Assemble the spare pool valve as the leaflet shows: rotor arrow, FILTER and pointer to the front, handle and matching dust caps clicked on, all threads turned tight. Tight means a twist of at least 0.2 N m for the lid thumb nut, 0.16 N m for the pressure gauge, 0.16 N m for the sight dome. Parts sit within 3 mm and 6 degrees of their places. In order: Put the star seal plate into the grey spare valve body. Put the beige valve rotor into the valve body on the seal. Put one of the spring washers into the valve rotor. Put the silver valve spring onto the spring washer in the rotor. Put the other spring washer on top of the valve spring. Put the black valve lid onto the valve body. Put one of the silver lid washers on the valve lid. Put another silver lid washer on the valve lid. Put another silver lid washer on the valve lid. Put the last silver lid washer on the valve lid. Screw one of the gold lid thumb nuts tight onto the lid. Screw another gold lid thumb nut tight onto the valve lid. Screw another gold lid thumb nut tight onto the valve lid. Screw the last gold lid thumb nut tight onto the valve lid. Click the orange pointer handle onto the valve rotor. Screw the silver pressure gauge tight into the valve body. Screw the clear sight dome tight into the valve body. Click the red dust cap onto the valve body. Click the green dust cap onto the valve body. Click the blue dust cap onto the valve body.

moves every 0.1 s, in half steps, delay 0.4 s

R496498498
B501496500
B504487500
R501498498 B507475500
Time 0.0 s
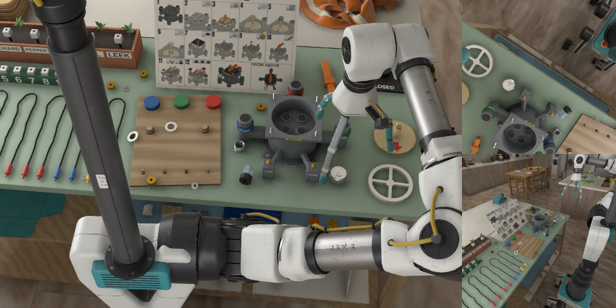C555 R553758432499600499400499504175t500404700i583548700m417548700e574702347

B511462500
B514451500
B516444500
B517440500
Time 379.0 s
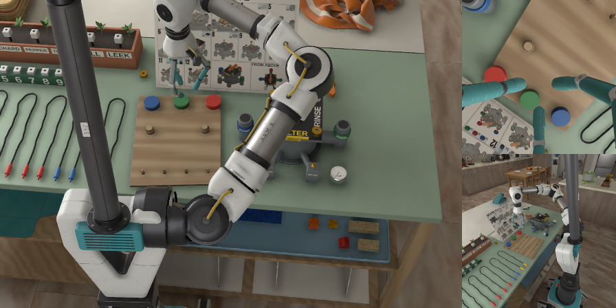C555 R456808522500600499401500483036t500476699i521512700m479512700e530743475

R394528617502440501500
R407534624504440500500
R427544627504440500500
R452556617504448500500
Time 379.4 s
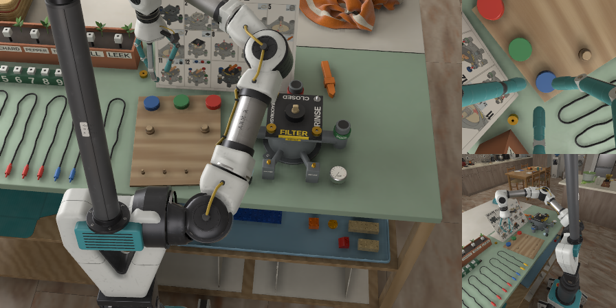C555 R436811541500600499413499450036t500476699i521512700m479512700e508746488

R480576586503464499500
R498590550503480499500
R507592521
R505584507
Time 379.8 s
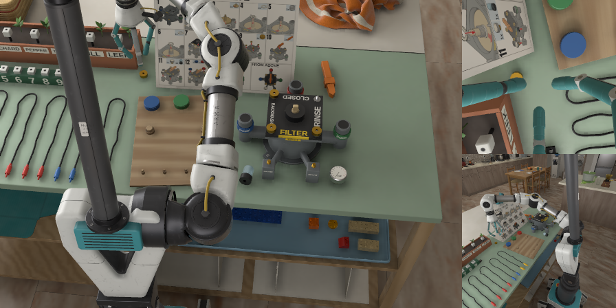C555 R422818561500600499435499424036t500476699i521512700m479512700e483755496

R502570501
R499552497
R499528497
hold
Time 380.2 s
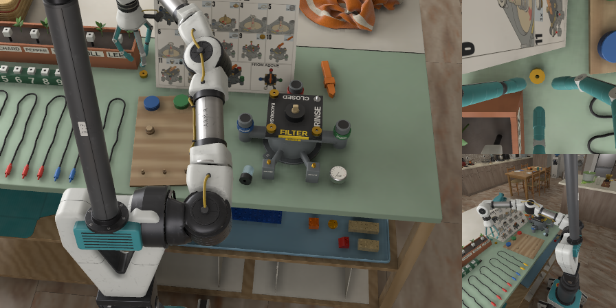C555 R422833568500600499442499419036t500476699i521512700m479512700e479764499

hold
hold
R496510498
R496522498
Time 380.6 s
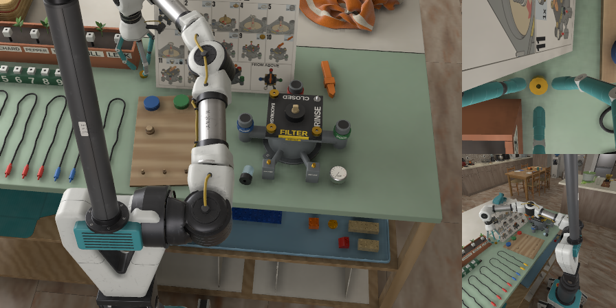C555 R423840568500600500442500419036t500476699i521512700m479512700e481767499

R496534498
R499538497
R499528497
hold
hold
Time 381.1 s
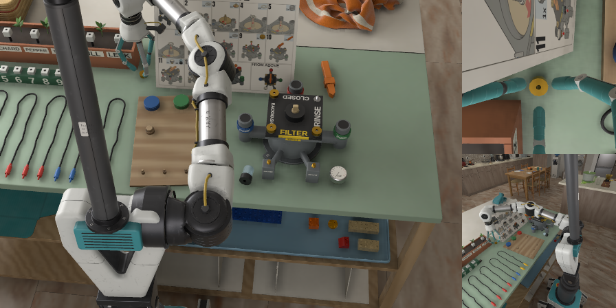C555 R422842568500600500442500419036t500476699i521512700m479512700e480769500

hold
hold
Rt500505500i495497500m505497500
hold
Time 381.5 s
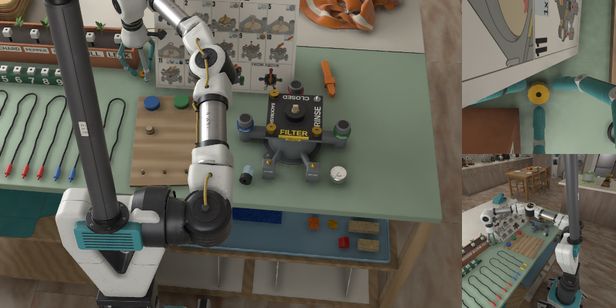C555 R422847568500600500442500419036t500476699i521512700m479512700e481771500

Rt500505500i495497500m505497500
Rt500505500i495497500m505497500
Rt500505500i495497500m505497500
Rt500501499i498499499m502499499
Rt500505498i493496497m507496497
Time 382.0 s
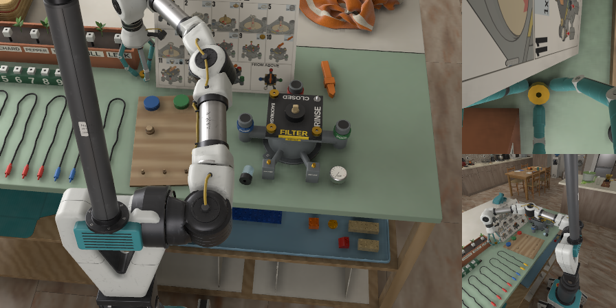C555 R422847568500600500442500419026t500480699i517510700m483510700e481771500

Rt500510496i487492494m513492494
Rt500513496i483490493m516490493
Rm516491494
hold
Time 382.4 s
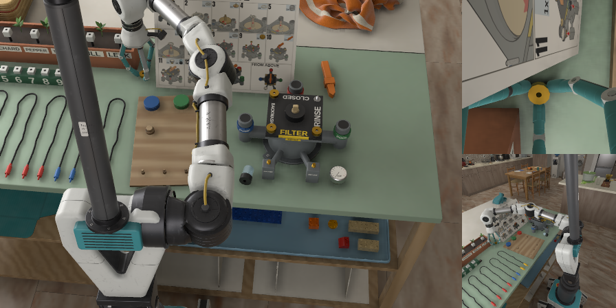C555 R422847568500600500442500419022t500482699i515509700m485509700e481771500

Rm515492495
R499494497
R499488497
R497474496
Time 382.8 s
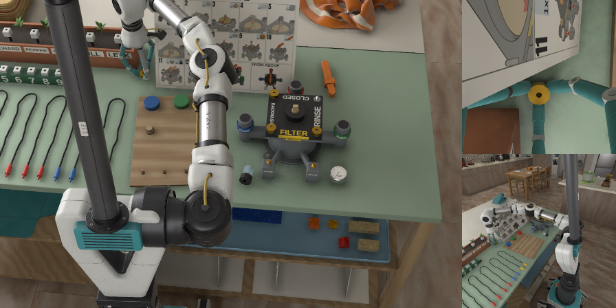C555 R422847568500600500442500419019t500483699i514508699m486507699e481771500

R498454495
R498430486502494501500m516493494
R500406473500484500500
R511388454500472500500
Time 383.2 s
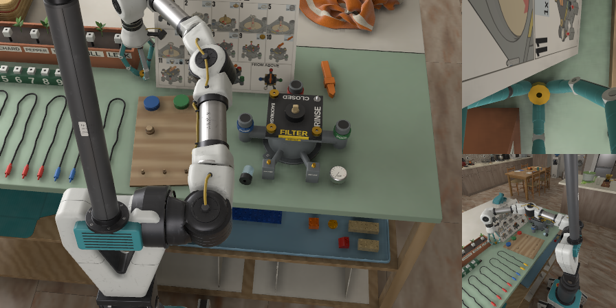C555 R422845568500600500442500419020t500484699i514508699m486507699e481770500

R529376441500460500500
R553376428500452500500
R579384420500448500500e604436464
R598398417498448499500e617448457
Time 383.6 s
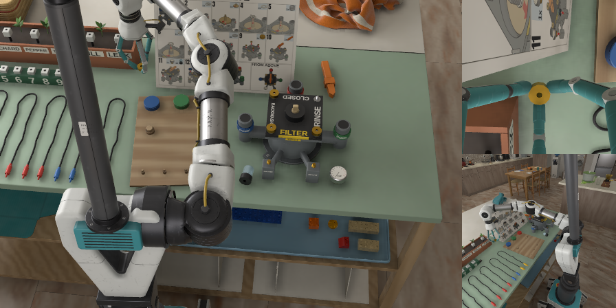C555 R423832565500600500448500415019t500484699i514508699m487508699e483763498

R614414417498448499500e625460449
R624430418498448499500e629476445
R632442422498448499500e629484440
R640456423498448499500
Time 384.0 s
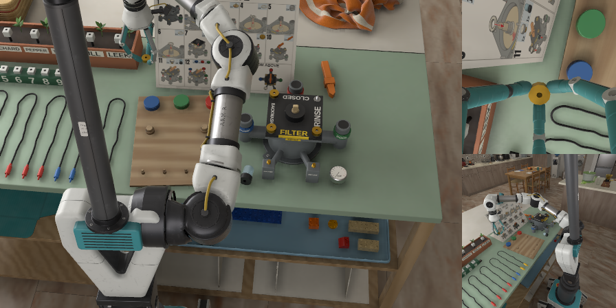C555 R436812551499600501477501403019t500484699i514508699m487508699e500751492

R644464428498448499500
R646470429498448499500
R647476431499448497500
R648486434497448496500
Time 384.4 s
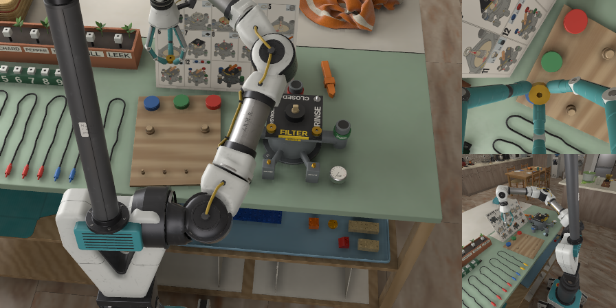C555 R455803540499600501503501400019t500484699i514508699m487508699e522747482

R650492438497448496500e599534415
R651496440498448499500e594534408
R652500443498448499500
R655504446498448499500
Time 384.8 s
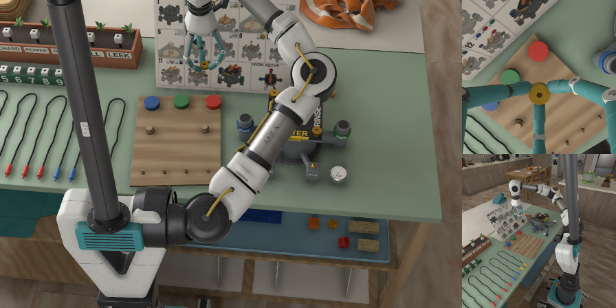C555 R480800529499600501532501405019t500484699i514508699m487508699e542751469

R656510454499448497500
R654516457499448497500
R652520463499450497500
R643524472499452497500
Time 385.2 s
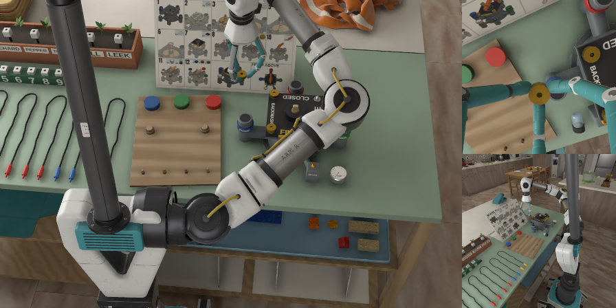C555 R506800520499600500559501419019t500484699i514508699m487508699e557757453

R633528482499456497500e528532442
R613530497501460498500e521524457
R591532509501466498500
R565530516501474498500
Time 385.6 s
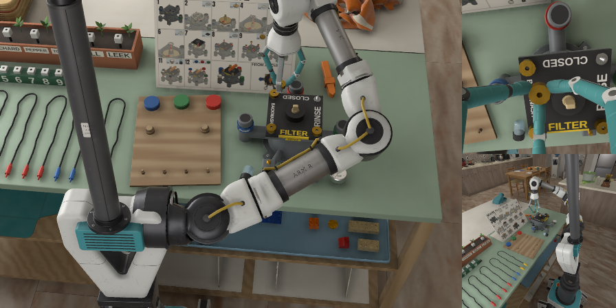C555 R531803514499600499579500439019t500484699i514508699m487508699e567765440

R540530519
R522524515501492498500
hold
hold
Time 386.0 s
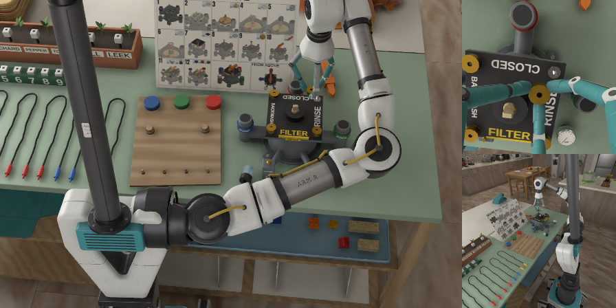C555 R548809515499600499590501456019t500484699i514508699m487508699e569768434

hold
R496496498
hold
hold
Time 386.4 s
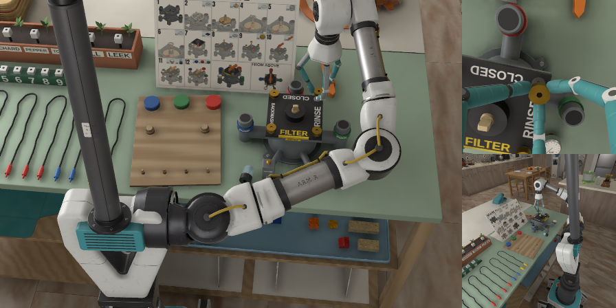C555 R551812517500600500591500460019t500484699i514508699m487508699e569769435

hold
R496496498
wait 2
R496496498
R496498498
R496500498
R496504498
R496508498
R496510498
R497510496t500510497i483490493m516493494
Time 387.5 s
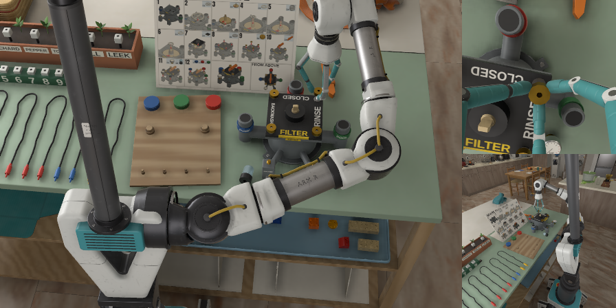C555 R551812517500600500591500460019t500484699i514508699m487508699e569769435

R499508497
R499508497
R498510499
R496508498
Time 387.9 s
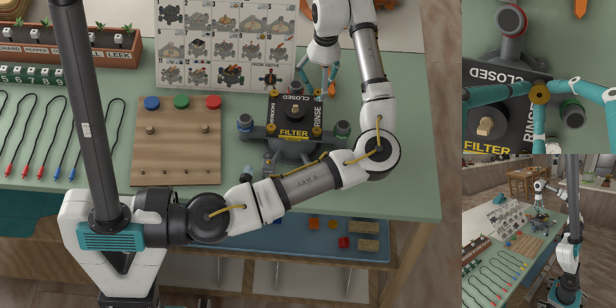C555 R551814517500600500591500460019t500484699i514508699m487508699e570770434

hold
hold
Rt500508498i487492495m512495496
R498498499t500502500i496497499m504498499
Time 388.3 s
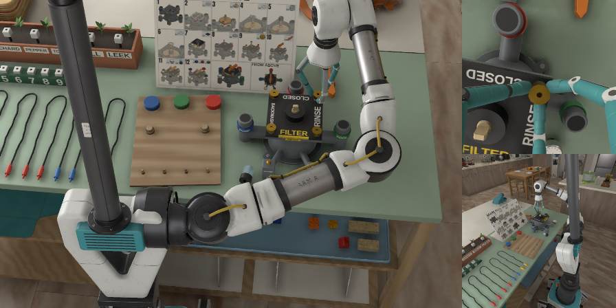C555 R551816517500600500591500459020t500484699i515508699m487508699e570770434

Rt500499500i501500500m499500500
R499500497t500498500i501500500m499500500
R501498480t500498500i501501500m499501500
R503496466m499501500
R506494478
R510494507t500501499
R520496536
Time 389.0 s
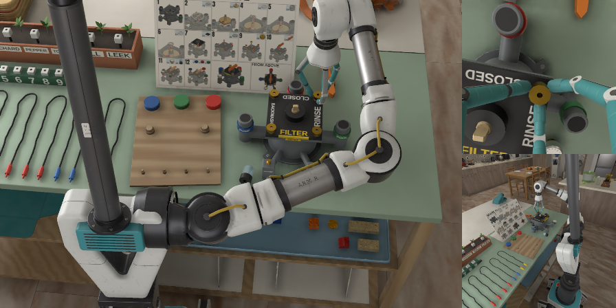C555 R551816517500600500591500460024t500481699i517509700m485509699e570771434

R524498547
R505498531t500505499
R474498507t500506499
R446496496t500502500i501500500
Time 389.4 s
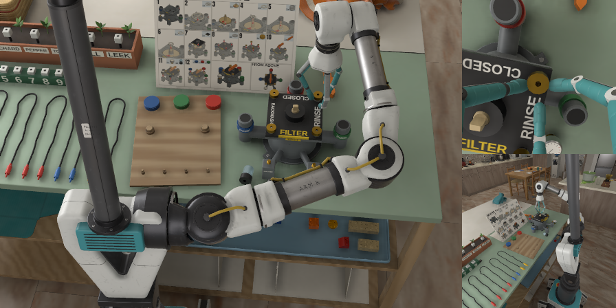C555 R552816516499600500592500460028t500477700i517510700m484510700e570771433

R438496494m498498500e497494507
R464496487m498494499
R497496474m501491498
R525498454t500499500m501496499
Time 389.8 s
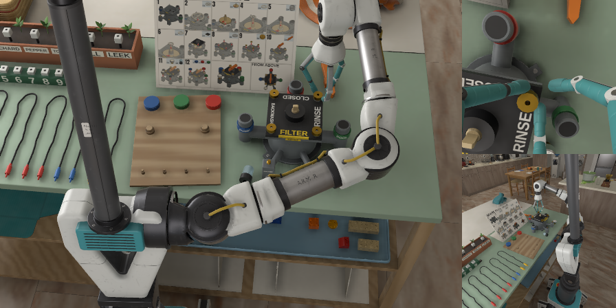C555 R552816519500600500591500459027t500482698i517510700m486517700e569770436

R532498449m500499500
R527498476
R522498510i490503498
R521496544i495501499
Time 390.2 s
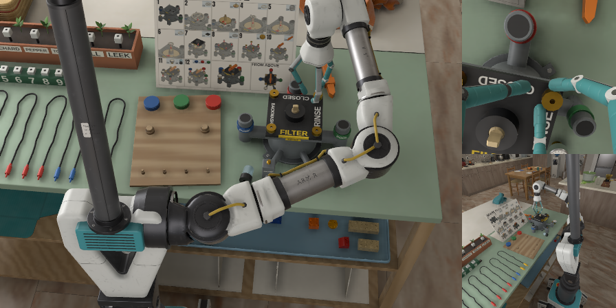C555 R548816517500600500592500460028t500482699i523505700m483510699e570770434

R523498553i499500499
R504498533i501500500
R476498508t500505499
R444496495t500503500i494496499m506497499
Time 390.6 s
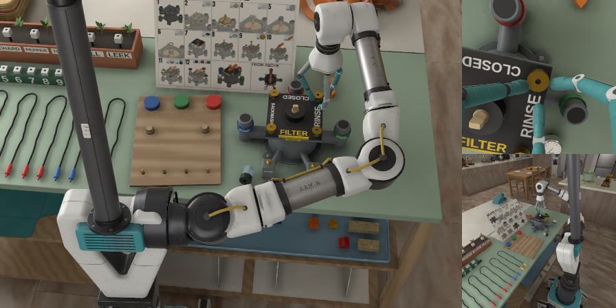C555 R552816514499600500592501460028t500478699i517510699m483510699e570771433

R438496494t500499501i500500501m498499501
R462496486m497495501
R497496474m500492499
R525498454t500499500i501500500m501496499
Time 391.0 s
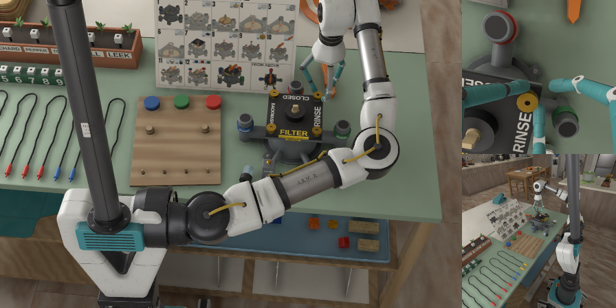C555 R553816520500600500591500459027t500481699i517510699m485514699e569770436

R532498449m500498499
R526498475i495504499
R521498512i490503498m500501500e497494510
R521496544e489486532
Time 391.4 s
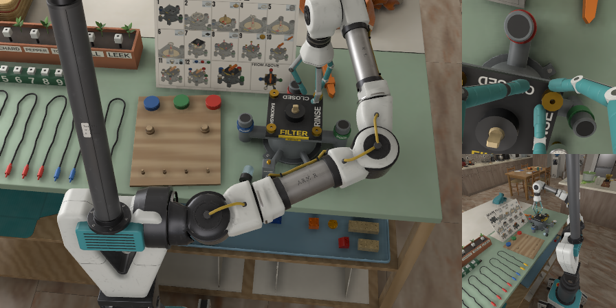C555 R548816518500600500592500460029t500480700i520507700m483511700e570771434

R524498552i499500500e485482540
R505498531
R475496506t500504499i501500500
R444494495
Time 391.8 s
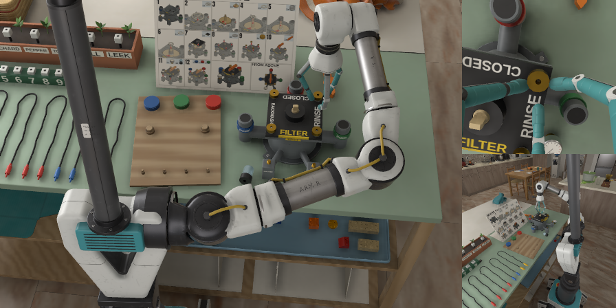C555 R552816515499600500592501460029t500478700i517510699m482510699e570771433

R438496494
R464496487m499494500
R498496472t500499500m502491499
R525498454m501498499
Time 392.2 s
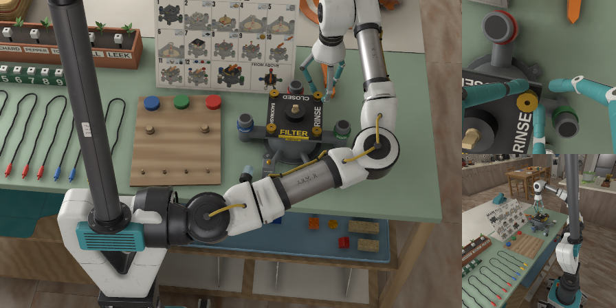C555 R553816519500600500591500459028t500480699i517510699m484514699e569769436

R532498449
R526498475i494504500m500501500
R521498512i490502499
R521496544
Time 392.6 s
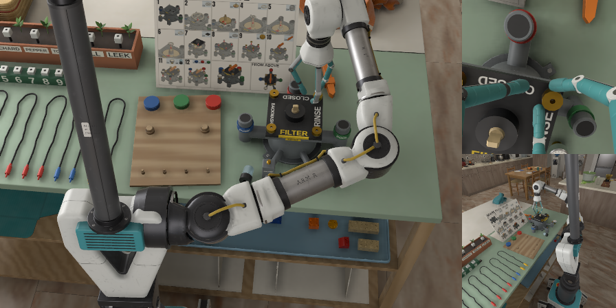C555 R548816517500600500592500460029t500480699i521507699m482509700e570770434

R523498553t500501500i499500500
R504498533i501500500
R474498507t500505499
R444496495t500501500
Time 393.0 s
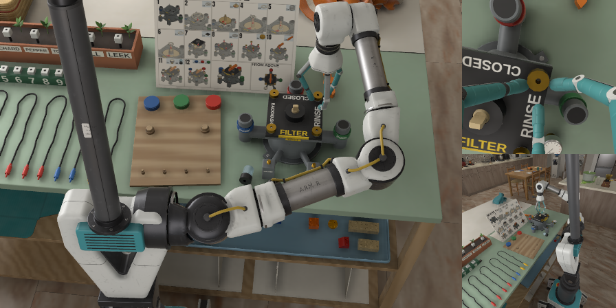C555 R552816515499600500592501460029t500477700i517511699m482510699e570771433

R439496493
R465496485
R498496472m502491499
R525498454m501498500
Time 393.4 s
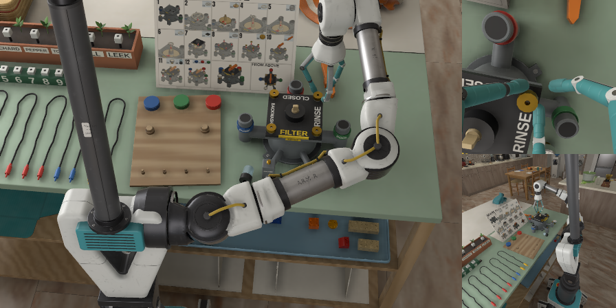C555 R553816520500600500591500459028t500480699i517511699m484514699e569770436

R532498449m501500500
R527498476i494504500e510504476
R519498511i490502499m500501500e497490510
R514496540
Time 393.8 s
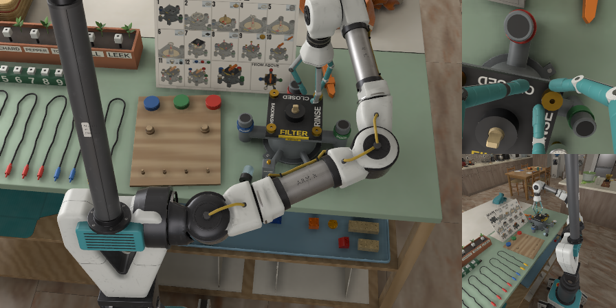C555 R548816517500600500592500460029t500480699i521507700m482509699e570771434

R512498544i500500499
R501498521i501500500
R485498495
R478496485t500502499
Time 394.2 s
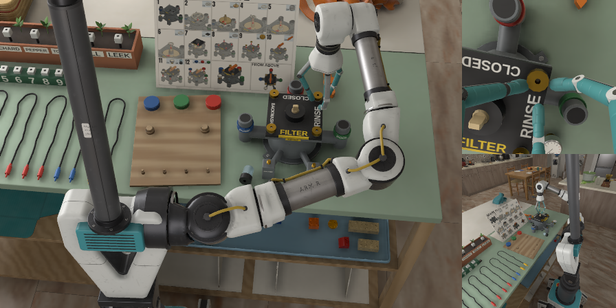C555 R552816514499600500592501460029t500478700i517511700m482510700e570771433

hold
hold
Rt500499501
hold
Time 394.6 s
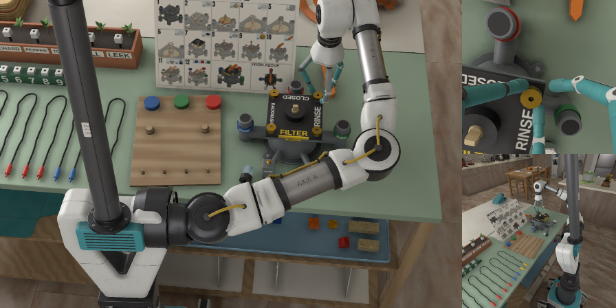C555 R552816518500600500591500459029t500479700i518511700m482510700e570770434

hold
R497498479
R500498464
R506496478
R512496508
R519498538
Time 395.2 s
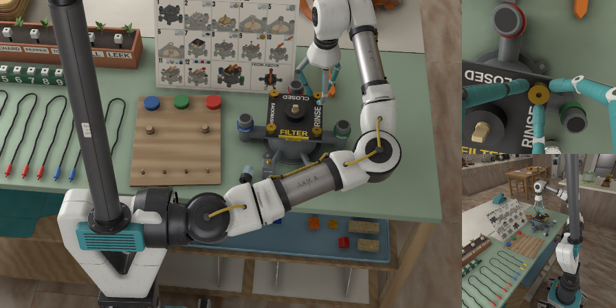C555 R551816517500600500591500460028t500479700i518511700m482510700e570770434

R522498546t500502499
R504498529
R475496506t500504499
R446496496t500501500
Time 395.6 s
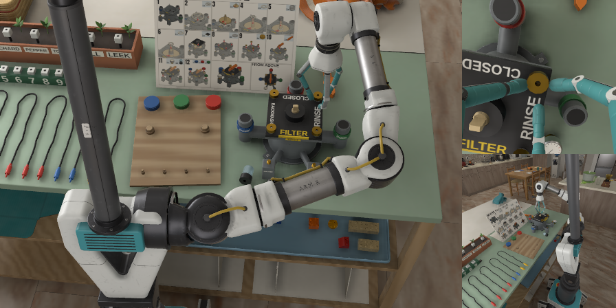C555 R553816516499600500592500460030t500476701i518511700m482510700e570771433

R438496494
R464496487t500499500m501495499
R500496473m503494499
R525498454m501499500
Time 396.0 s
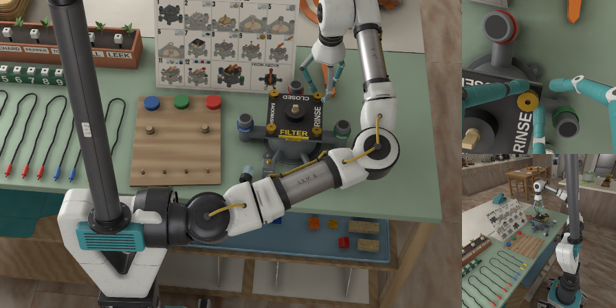C555 R553816519500600500591500459029t500480699i518511700m483514700e569770436

R532498449
R526498475i494504499m500501500
R521498512i490502498
R521496544i496500499e489486532
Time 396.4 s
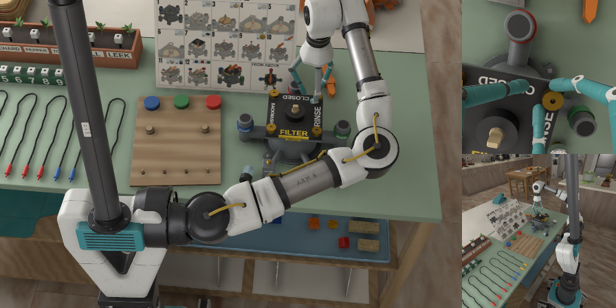C555 R549816517500600500592500460030t500479699i523506700m482509699e570771434

R521498553i499500500e485482540
R505498531t500504499i501500500
R474498507
R446496496t500501500
